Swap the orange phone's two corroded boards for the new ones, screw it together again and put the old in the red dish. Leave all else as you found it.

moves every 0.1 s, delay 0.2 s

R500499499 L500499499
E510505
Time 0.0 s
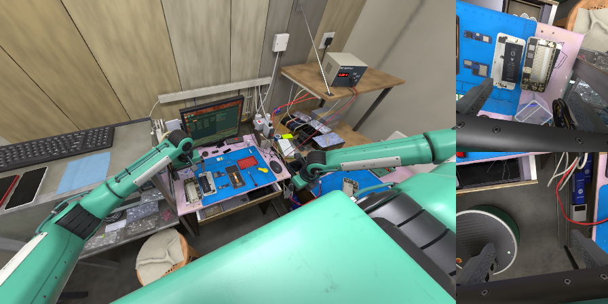C548 R584667337501600499591500540110e648552306 L460655355500600501408501460110e398611285 E476548

L499499499 E535517
E564532
E584542
E582541
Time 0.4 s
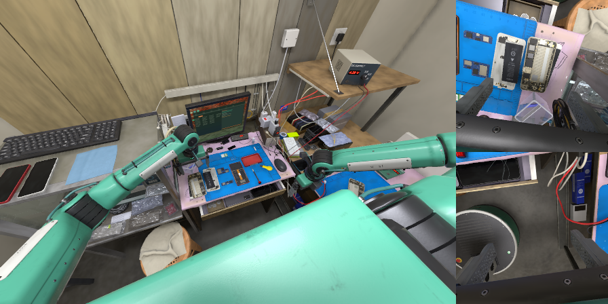C552 R595666328500600499595500530110e655551290 L474654360500600500404500471110e405610297 E483552

E559529
hold
hold
hold
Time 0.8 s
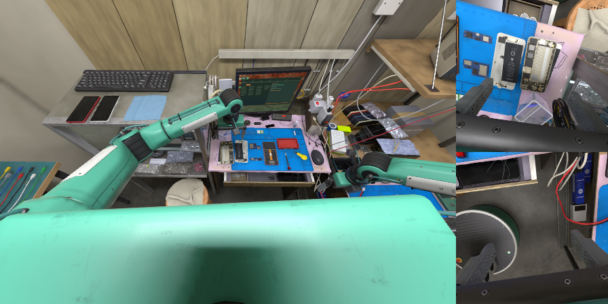C560 R618664300500600499600500502110e664549246 L511652365500600500400500499110e426608324 E499560

hold
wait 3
B500495499
B501485498
B503473497
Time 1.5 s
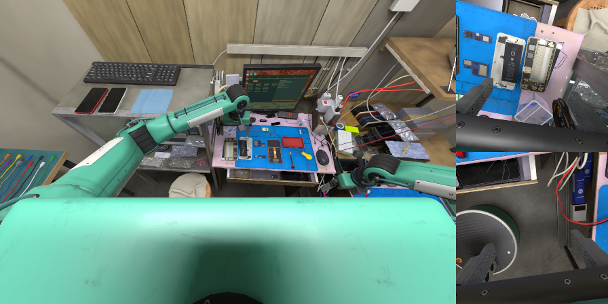C560 R619664298500600499600500500110e665549244 L513652365500600500400500500110e428608326 E500560

B504461495
B504451493
B504444492
B505440492
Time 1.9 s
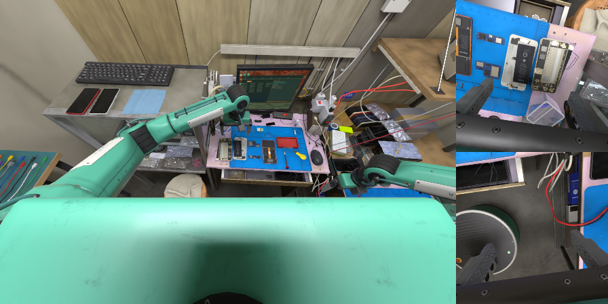C560 R619663298501600499600499500110e669549244 L513652365501600500400501500110e432608326 E500560

B505438492
B505440492
B504445492
B504451493
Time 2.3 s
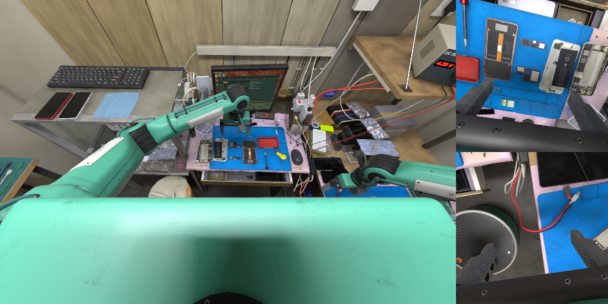C560 R619664298500600499600500500110e667549244 L513652365500600500400500500110e431608326 E500560

B503461495
B502472496
B501484498
hold
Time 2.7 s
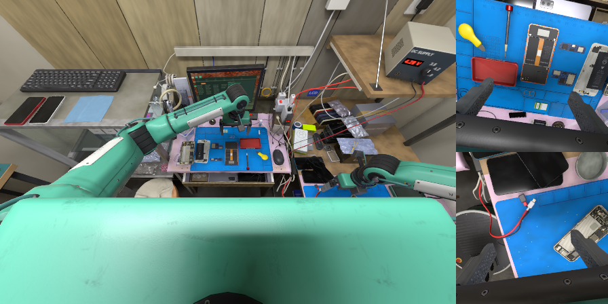C560 R618664298500600499600500500110e664549244 L512652364500600500400500500110e427608325 E500560

R497498499
hold
hold
hold
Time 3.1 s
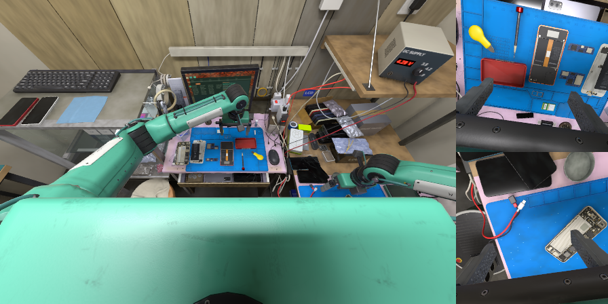C560 R618663298500600499600500500110e665549244 L512652365501600500400501500110e427608325 E500560

hold
hold
hold
R493498504500512500460 L500502497500510500460
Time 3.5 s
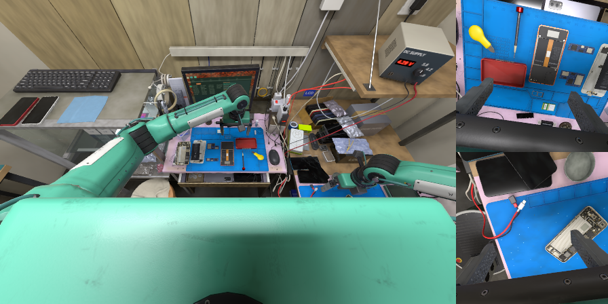C560 R618664298500600499600500500110e664549244 L512652365500600500400500500110e427608326 E500560

R487498510500526500460 L502506494500521500460
R481498516500539500460 L505510492500533500460
R477497519500547500460 L505512490500542500475
R474496522500552500460 L506514489500547500500
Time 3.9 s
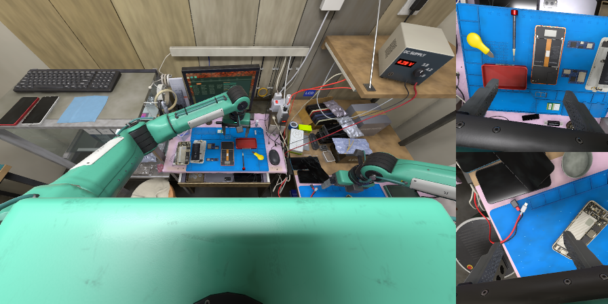C560 R615663301500600499597500475069e665557244 L513654363500600500402500521074e428607326 E500560

R473496522501553500500 L506514489500548499500
R473497521501553500500 L506514489499548499500e502492505
R474497521500553500500 L505514488500548500500
R475497522500554501500 L505514488500548500500
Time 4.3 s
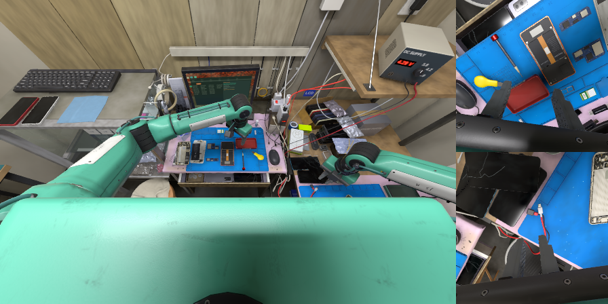C560 R604662311500600500553500415020e662576247 L516660359501600500438500579059e428605327 E500560

R474496522500554500500 L506514488500549500500
R474496521500553500500 L506514489500549500500
R473497522500554500500 L507514489500550500500
R474497522501554500500 L506514489500549500500e508493504
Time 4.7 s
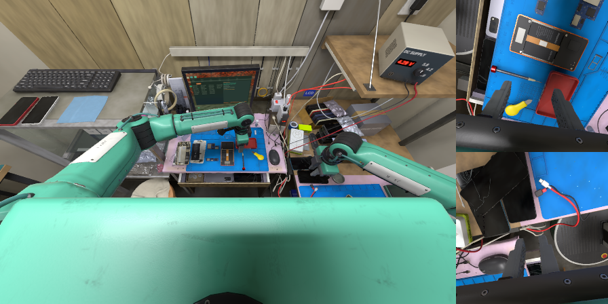C560 R594661320500600499477499403020e655597254 L519667354500600500505500600059e429603329 E500560

R474497522500554500500 L506514488500548499500e508493504
R474497522500555500500 L506514488500549499500
R474496522500553500500 L506514489500548500500
R475496520500551500500e474522526 L506513490500545500500
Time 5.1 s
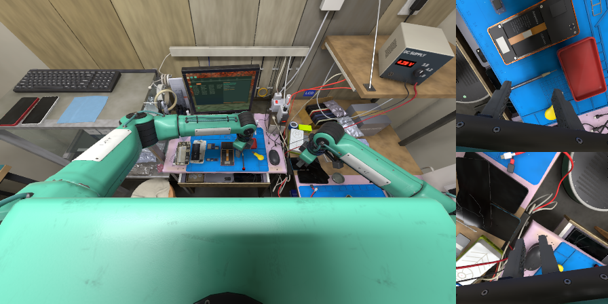C560 R583661330500600500414499448020e643615262 L522674350500600500570500572059e432600330 E500560

R476497519500548500500e483508529 L505512490500541500500
R482497515500538500500e491498526 L503508492500532500500
R487498510500527500500e493499518 L502505494500523500500
R493498505500515500500e495500509 L501502496500512500500
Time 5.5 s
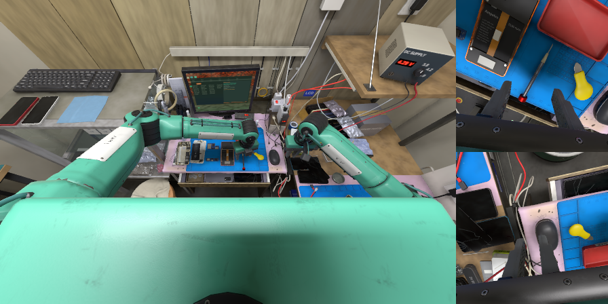C560 R573659339500600500402500517020e635620273 L524679346500600500599500517059e436599331 E500560

L500500498
hold
hold
hold
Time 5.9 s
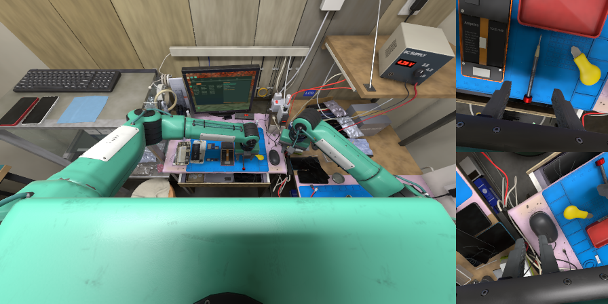C560 R571659341500600500407500536020e634620275 L525681345500600500600500501059e437599331 E500560

hold
R499498498
R498498498 L498498498
hold
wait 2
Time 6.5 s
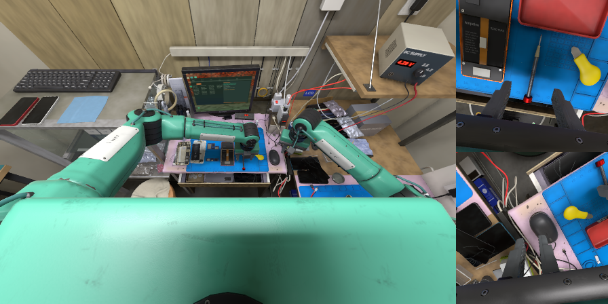C560 R571659341500600500406500535020e634620275 L525680345500600500600500501059e436599331 E500560

L500507494498501499462
L500514488497501499500
L499518485497501500500
L499517488497501500500
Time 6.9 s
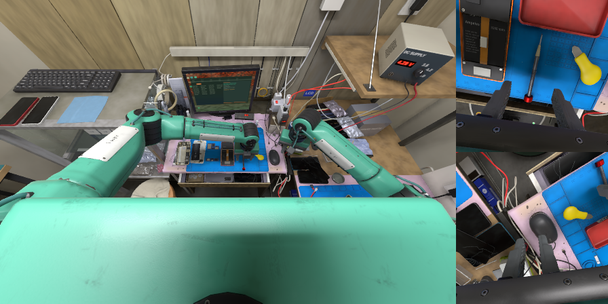C560 R571659341500600500406500535020e634620275 L525683343500600498600500501041e436601330 E500560

L499518492
L499515496
L499508498
hold
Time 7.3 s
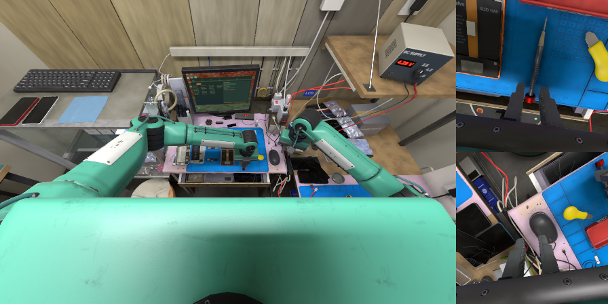C560 R571659341500600500406500535020e634620275 L525690339500600495600500500021e438605328 E500560

hold
L500499499500501500478
hold
L499499499
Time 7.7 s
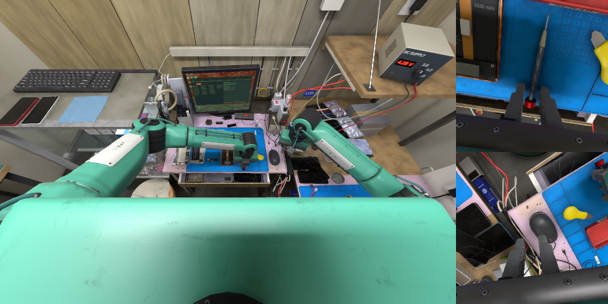C560 R571659341500600500406500535020e634620275 L525692339500600495600500500020e438605328 E500560

hold
hold
hold
hold
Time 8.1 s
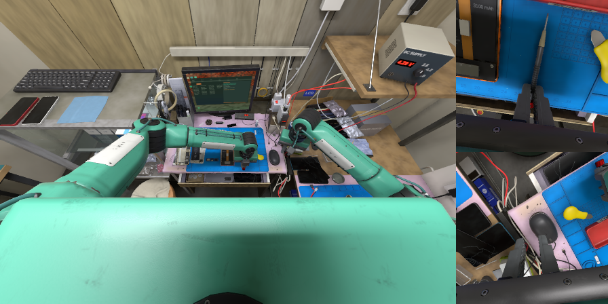C560 R571659341500600500406500535020e634620275 L525692339500600495600500499006e438605328 E500560

L499486499500499499500
L499472499499498499500
L499463500497492498500
L499464499495484496500e485489505
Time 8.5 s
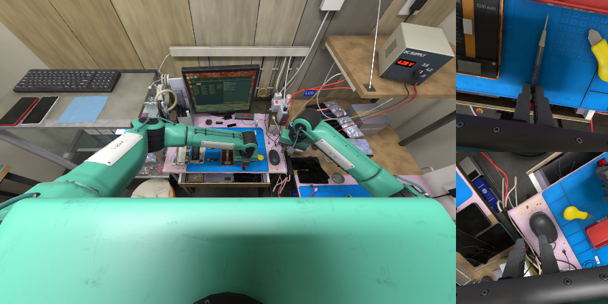C560 R571659341500600500406500535020e633620275 L525686339501600495600499500006e436603329 E500560

L499470499492474493500e478497500
R498499499500501500500 L500478498490466490500e472508493
R491501499495504502500e495499510 L500482499490462487500e467514487
R482504499489508505500e491497519 L500482501492460485500e464516483
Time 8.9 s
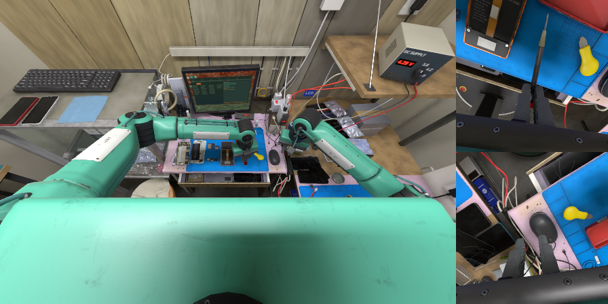C560 R570659341500600500407500536020e633620275 L525673339514598486593492535006e427602329 E500560

R474507500484512508500e489495526 L500483503494460485500e465517481
R468510500480515510500e488495528 L500483503494460485500e468518480
R465509501479516513500e481503523 L500482503493460486500
R464508502480516514500 L499482503491460488500
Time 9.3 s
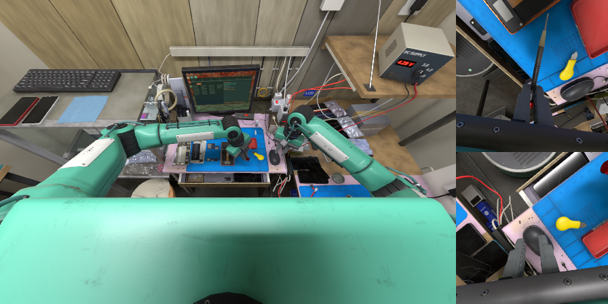C560 R561662341488597479414500551020e630619284 L526666340542591493554482582006e412609321 E500560

R464508502481516515500 L499483503490460488500
R464508502482517516500 L499483504491460486500
R464508503483517518500 L498483505493461485500
R463507504484516519500 L497484505495464486500
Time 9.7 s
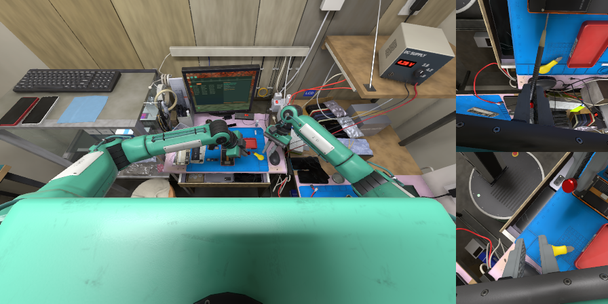C560 R546666343460582459429500570020e619625288 L526659342558581510496490599006e404617311 E500560

R464506504486515518500 L498487504498472488500
R465504503488514517500 L498490503499479491500
R469501498492511513500 L499494501500489495500
R472497494496507509500
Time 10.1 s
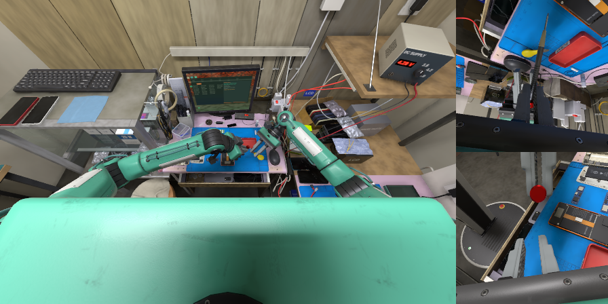C560 R531669345432558456446501584020e609634285 L525653344562571532454499589006e402628299 E500560

R478496492498503504500
R484496492e491506497 L500500499500500500500
R491497495
hold
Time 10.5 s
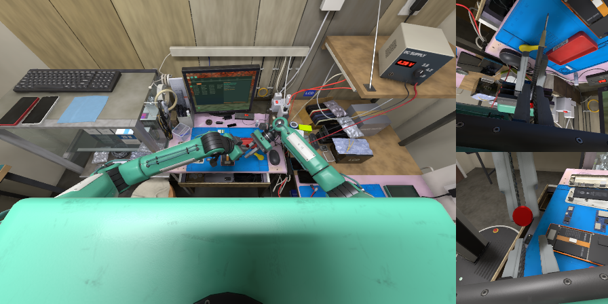C560 R521668342425550458451500587020e605638282 L525653344562570534452500588006e402629298 E500560

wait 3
L500499499
R501499499
L501499499
hold
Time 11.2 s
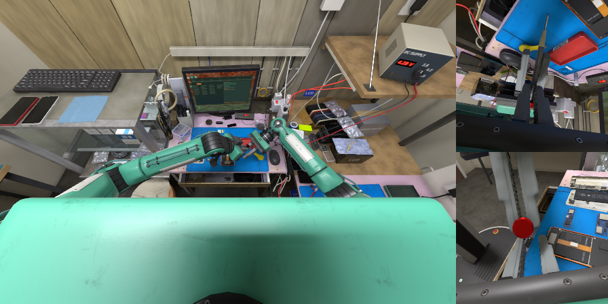C560 R520668342425550458451500587020e605638282 L525653344562570534452500588006e403629298 E500560

hold
hold
R493496496
R487492493
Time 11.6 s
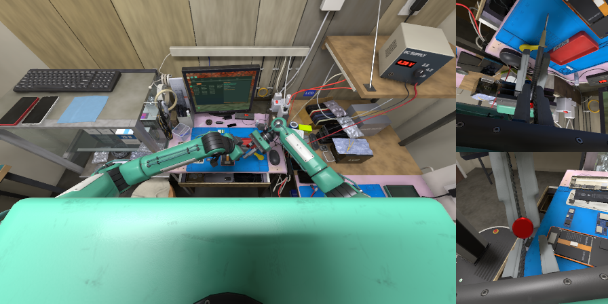C560 R520668342425550458451500587020e605638282 L525653344562570534452500588006e403629298 E500560

R485490492
R489490493
R494494495
R498497498
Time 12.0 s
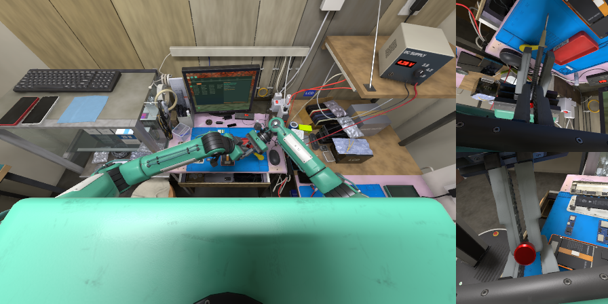C560 R515664339425550458451500587020e604639282 L525653344562570534452500588006e403629298 E500560

R499499499
R500499499500500500480
hold
hold
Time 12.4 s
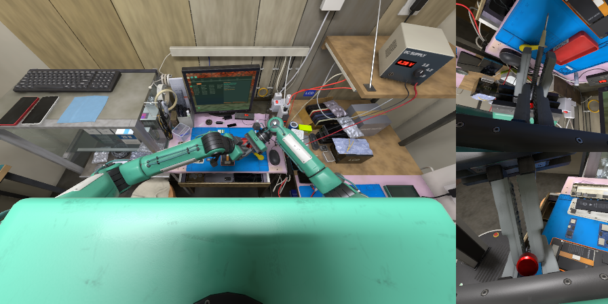C560 R515664339425550458451500587019e603639282 L525653344562570534452500588006e403629298 E500560

hold
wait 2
L499500499500500500520
hold
hold
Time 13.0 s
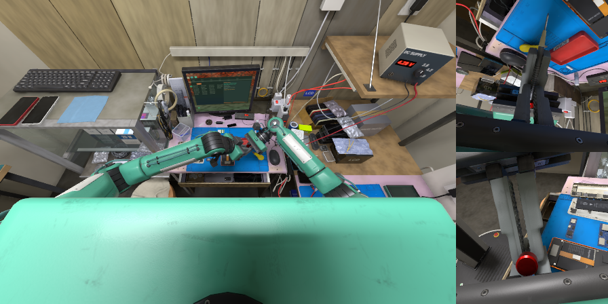C560 R515664339425550458451501587006e603639282 L525653344562570534452500588006e403629298 E500560

hold
L497495496
L490487493
L479480489500501501500
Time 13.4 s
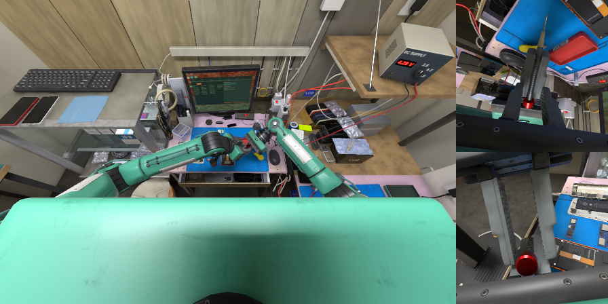C560 R515664339425550458451500587006e603639282 L524653344562571534452500588026e402629298 E500560

L468477484499504503500
L458483481497509507500
L449495480495514511500
L442507480494519515500
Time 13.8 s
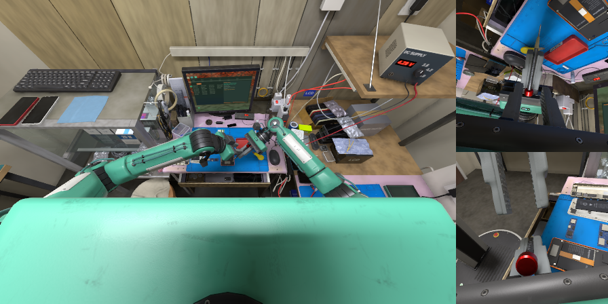C560 R515664339425550458451500587006e604639282 L512645338560574529457499590026e390622297 E500560

L438515481494523519500
R495501505502502495500 L436519482495525521500
R488503515506505488500 L436520483496526521500
R480505526509509480500 L434520483498526521500
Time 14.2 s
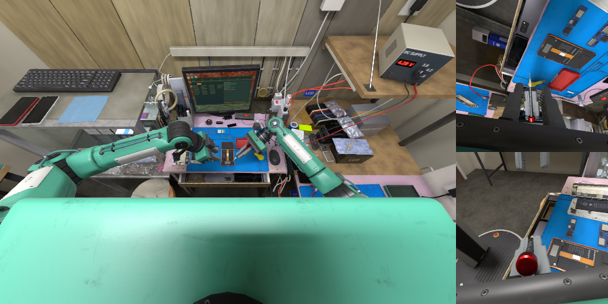C560 R514664340426553459452501588006e603638283 L487650331545589507487499599026e374606296 E500560

R476508533511512474500 L434520484501525521500
R474508536511514471500e472489535 L438518486503523520500
R474507537510514470500 L445515489503521518500
R477508534508513471500 L457512491503517514500
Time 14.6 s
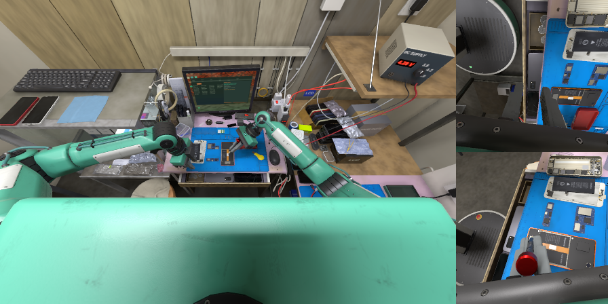C560 R505668353444580479467502594006e596634295 L460659324517598497523499597026e364596291 E500560

R480512530506512474500 L468509493503513511500
R487516520504509481500 L480505496503508507500
R495519509502504491500 L493501498
R500516502501501497500
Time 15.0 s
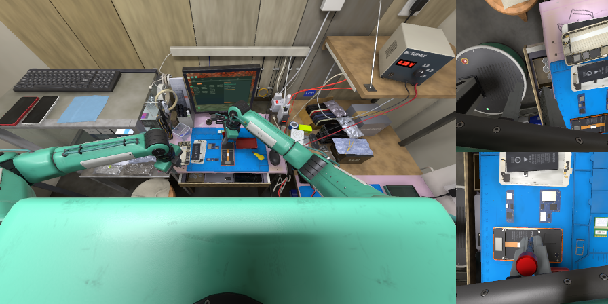C560 R497673365475597493484503599006e581628308 L445663322501600500542500591026e360592287 E500560

R502508499
hold
hold
hold
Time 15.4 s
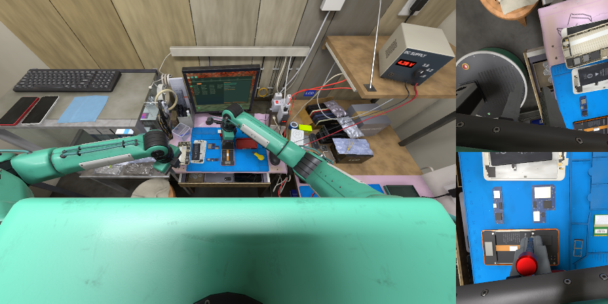C560 R496678366478597494485502599006e578629308 L445663322500600500542500591026e359592287 E500560

R500503499
R500507498
R500507498
R501503499
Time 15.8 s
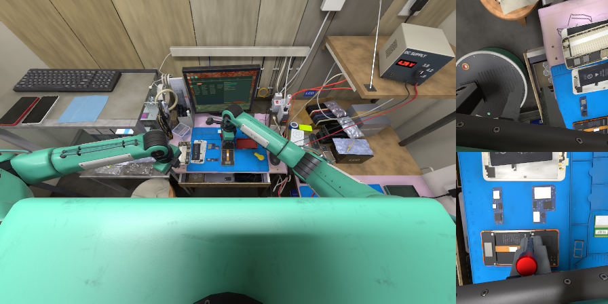C560 R496679366478597494485503599006e578629308 L445663322501600500542500591026e360592287 E500560

R501502499
R501502499
hold
hold
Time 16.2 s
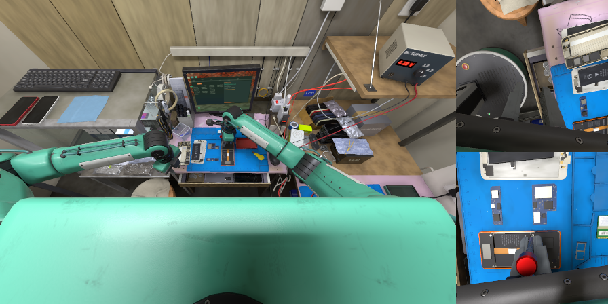C560 R496681366478597494485502599006e578629308 L445663322501600500542500591026e360592287 E500560

R501498499
R501496499
R501496500
R502497500
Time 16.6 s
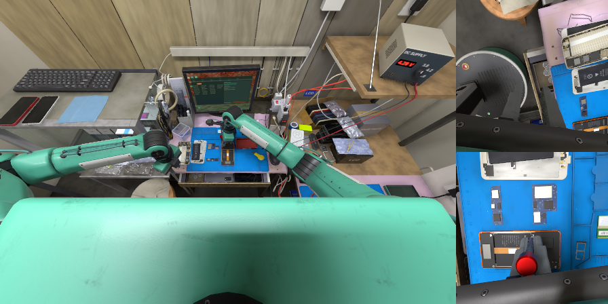C560 R496680366478597494485503599006e578629308 L445663322501600500542500591026e360592287 E500560

R502499499
R501501499
R501502499
R501502499
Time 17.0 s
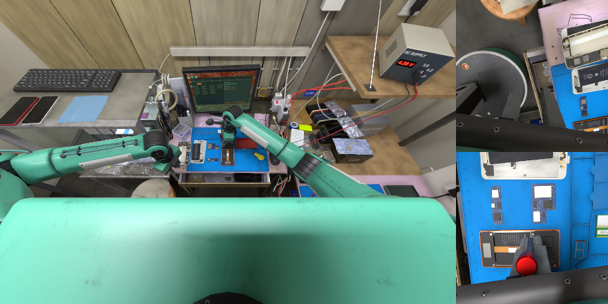C560 R496680366478597494485503599006e578629308 L445663322501600500542500591026e360592287 E500560

hold
R501501499
hold
hold
R501503498500491500500
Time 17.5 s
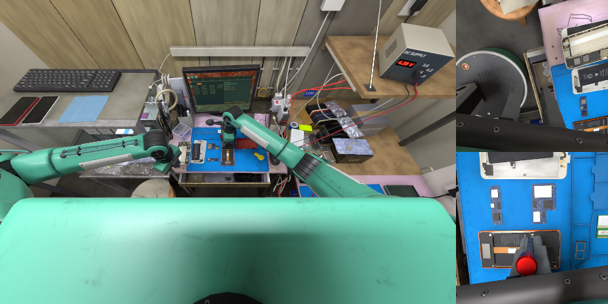C560 R496681367478597494485502599006e578629308 L445663322501600500542500591026e360592287 E500560

R501504498500480500500
R501505499500467501500
R501505499500457501500
R500505499500452500500
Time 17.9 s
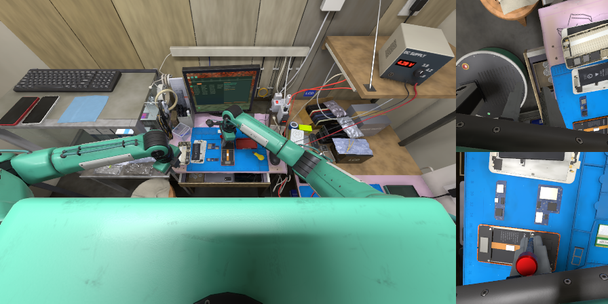C560 R496681367479597488459502591006e577626311 L445663322501600500542500591026e360592287 E500560

R499505499500451500500
R499505499500450500500
R499505499500453501500e478487512
R500505499500461501500
